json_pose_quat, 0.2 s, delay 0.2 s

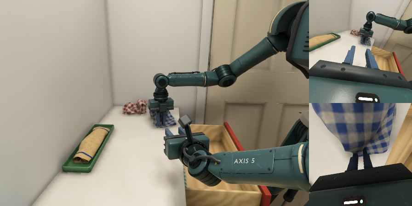R 556 -244 796, -1 0 -100, -94 -34 1, 16. L 487 85 918, 34 -94 -8, -94 -35 0, 32. Base. Camera 481 665 1208, 11 -94 -32, -99 -11 0
{"right": {"position": [0.556, -0.244, 0.796], "rotation": [0.005, 0.818, -0.575, -0.004], "gripper": 0.016}, "left": {"position": [0.487, 0.085, 0.918], "rotation": [0.388, 0.604, -0.420, 0.555], "gripper": 0.032}, "base": [0.000, 0.000, 0.000]}

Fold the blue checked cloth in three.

{"right": {"position": [0.560, -0.256, 0.796]}}
